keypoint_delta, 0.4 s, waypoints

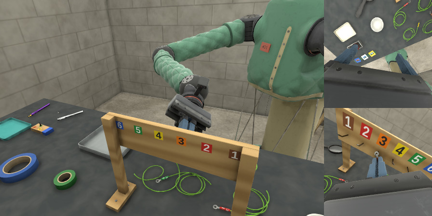R 32 288 357, -24 21 -95, -82 -57 8, 4. L 360 165 277, 0 100 0, -38 0 93, 110. Camera 477, -3 48 88, 100 6 0

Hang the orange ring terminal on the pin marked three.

R497500494497498501504503500 L500500500500500500500500500
